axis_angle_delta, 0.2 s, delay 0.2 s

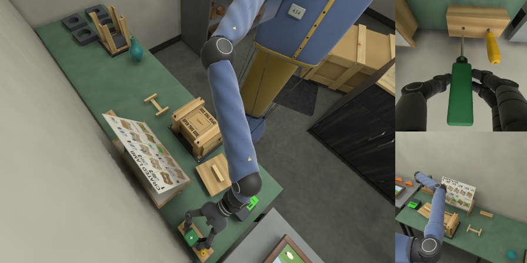R 1168 -27 250, 70 -29 -65, 38 92 0, 36, tips 0 -29 176, 15 29 178, -15 29 178. Base. Camera 1121 -84 1059, -40 -15 -90, -47 88 6

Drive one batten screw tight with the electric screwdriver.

position: -1.8 -1.3 9.3; rotation: 0.08 0.11 0.99 3.0; gripper: 2.1; thumb: 0.0 2.1 -0.7; index: 0.0 -1.7 -0.5; middle: 0.0 -1.7 -0.5
base: 0.0 0.0 0.0
